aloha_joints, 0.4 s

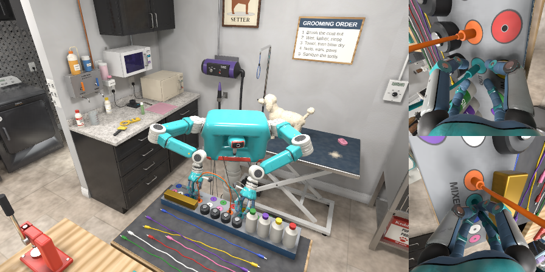R joints 90 61 -88 118 73 -78 146, 469 -229 988, 34 -13 -93, 35 -90 25, 1, tips 0 -3 122, 10 0 123, 0 11 123, -6 0 122. L joints 97 38 -97 91 -107 44 -83, 574 41 981, 48 -29 -83, -87 -27 -41, 39, tips 0 26 123, 26 0 123, 0 -26 123, -26 0 123. Torso joints 468. Base. Camera 1487 -53 1923, -87 -9 -48, -10 99 -1
[1.693, 0.655, -1.698, 1.582, -1.871, 0.773, -1.445, 0.31, 0.000, 0.026, 0.123, 0.026, 0.000, 0.123, 0.000, -0.026, 0.123, -0.026, 0.000, 0.123, 1.576, 1.057, -1.540, 2.055, 1.275, -1.358, 2.552, 0.01, 0.000, -0.003, 0.122, 0.010, 0.000, 0.123, 0.000, 0.011, 0.123, -0.006, 0.000, 0.122, 0.468, 0.000, 0.000, 0.000]

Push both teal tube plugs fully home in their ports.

[1.687, 0.647, -1.689, 1.551, -1.810, 0.775, -1.498, 0.25, 0.000, 0.021, 0.123, 0.022, 0.000, 0.123, 0.000, -0.021, 0.123, -0.020, 0.000, 0.123, 1.572, 1.056, -1.543, 2.052, 1.272, -1.354, 2.550, 0.00, 0.000, 0.016, 0.107, -0.020, 0.000, 0.100, 0.000, -0.020, 0.100, 0.022, 0.000, 0.100, 0.468, 0.000, 0.000, 0.000]
